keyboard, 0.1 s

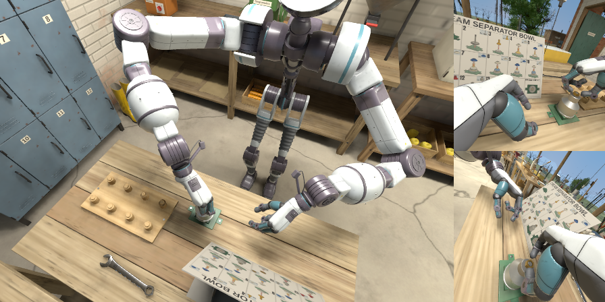R -75 785 347, 0 100 1, 55 1 -84, 14, tips 24 34 133, 26 83 135, 9 54 93. L 125 805 309, -64 71 29, 41 0 91, 19, tips 21 -30 153, 22 -85 155, 9 -54 93. Base. Camera 899, 2 79 61, 100 -2 0

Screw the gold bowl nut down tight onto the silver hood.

R> q4
